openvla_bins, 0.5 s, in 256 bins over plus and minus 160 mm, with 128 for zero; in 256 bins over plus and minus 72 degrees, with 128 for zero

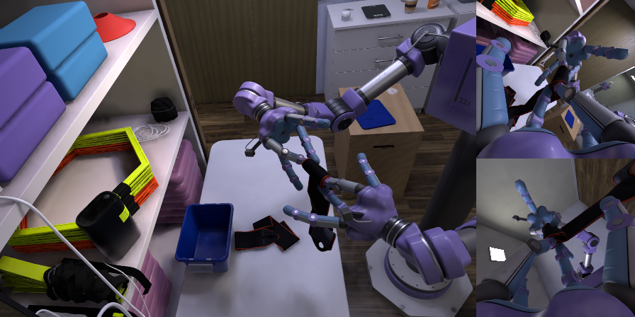R 185 4 815, 56 67 -48, 82 -37 43, 0, tips 0 -11 182, 115 0 177, 0 9 183, -127 0 172. L 212 61 767, -51 -42 75, -27 -74 -61, 0, tips 0 5 182, 115 0 177, 4 -14 183, -123 0 175. Camera 1140, -15 -71 -69

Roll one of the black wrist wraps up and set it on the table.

128 128 128 128 128 128 0 128 128 128 128 128 128 128 128 128 128 128 128 128 128 128 128 128 128 0 128 128 128 128 128 128 128 128 128 128 128 128
